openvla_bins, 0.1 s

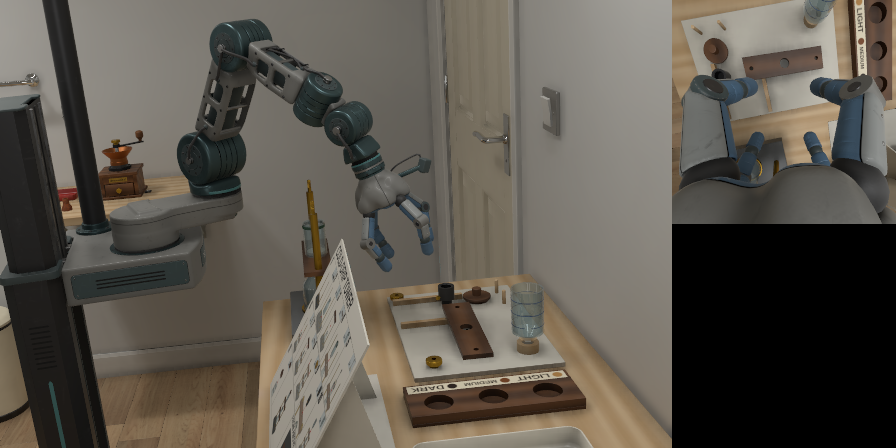R 134 47 1529, 42 89 18, -72 45 -53, 95, tips 0 -57 157, 57 0 158, 0 57 157, -57 0 157. Base. Camera 692, -8 -95 -29

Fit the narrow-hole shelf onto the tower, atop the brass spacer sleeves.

139 139 129 132 119 139 152 128 128 128 128 128 128 128 128 128 128 128 128 128 128 128
